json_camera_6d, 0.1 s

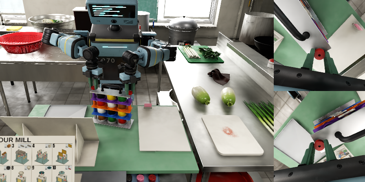R -258 -27 1395, -2 88 48, 88 24 -41, 26. L -40 6 1352, -3 88 47, 88 -21 43, 26. Base. Camera 1733, 3 -88 -47
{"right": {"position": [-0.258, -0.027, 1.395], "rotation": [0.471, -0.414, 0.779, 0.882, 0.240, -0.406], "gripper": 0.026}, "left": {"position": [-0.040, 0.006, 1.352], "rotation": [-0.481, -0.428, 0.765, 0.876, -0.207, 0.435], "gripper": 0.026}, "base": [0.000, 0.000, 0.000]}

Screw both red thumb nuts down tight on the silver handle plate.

{"right": {"position": [-0.259, -0.027, 1.395], "rotation": [0.471, -0.413, 0.779, 0.882, 0.240, -0.406], "gripper": 0.018}, "left": {"position": [-0.041, 0.006, 1.353], "rotation": [-0.477, -0.430, 0.766, 0.878, -0.206, 0.432], "gripper": 0.018}, "base": [0.000, 0.000, 0.000]}
